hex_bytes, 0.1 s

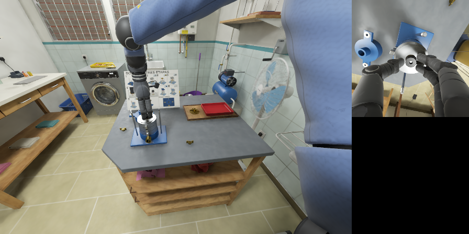R -158 343 508, -1 100 1, 37 1 -93, 28, tips 0 -26 177, 15 25 178, -15 25 178. Base. Head -12 36. Camera 507, 0 58 81, 100 0 0

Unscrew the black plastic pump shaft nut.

8077FC8007F47FDA5BD0E800800800800800800800800800800800800800800
